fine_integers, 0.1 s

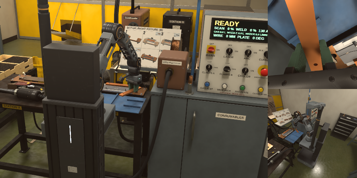R 500 -142 85, 0 -1 -100, 48 88 0, 30. Base. Camera -1409 -529 870, 91 18 -37, 21 -98 2
49961,-14223,8460,7696,30398,-91,2980,0,0,0

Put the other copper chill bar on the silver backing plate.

51950,-11320,8616,11873,29080,32,1167,-2,0,-1
